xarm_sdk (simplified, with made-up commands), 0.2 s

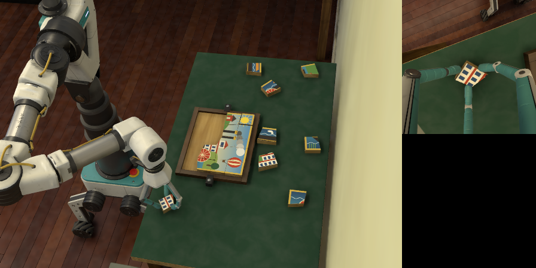R 387 -405 22, 0 0 -100, 79 62 0, 40, tips 0 -24 198, 25 13 199, -24 12 199. Base. Camera 777 -1129 1354, -20 59 -78, 98 19 -10
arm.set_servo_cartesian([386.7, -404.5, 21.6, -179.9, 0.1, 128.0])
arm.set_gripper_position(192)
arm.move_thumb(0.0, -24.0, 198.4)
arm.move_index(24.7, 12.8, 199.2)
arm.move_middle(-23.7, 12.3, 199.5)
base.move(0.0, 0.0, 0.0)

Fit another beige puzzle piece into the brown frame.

arm.set_servo_cartesian([386.5, -404.6, 29.7, -179.9, 0.2, 128.0])
arm.set_gripper_position(119)
arm.move_thumb(0.0, -22.2, 197.9)
arm.move_index(18.6, 11.0, 197.8)
arm.move_middle(-17.0, 9.7, 197.8)
base.move(0.0, 0.1, 0.0)
